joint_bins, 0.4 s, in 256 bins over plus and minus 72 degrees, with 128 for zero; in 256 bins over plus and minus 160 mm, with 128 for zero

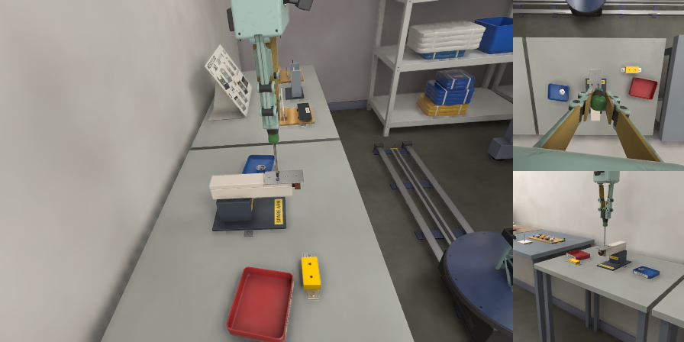R joints -9 41 79 0 60 -163, 910 143 311, 0 0 -100, 13 99 0, 30. Torso joints 156. Camera 882 706 570, 11 -80 -58, -99 -6 -11

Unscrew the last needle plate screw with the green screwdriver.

128 128 128 128 128 190 31 128
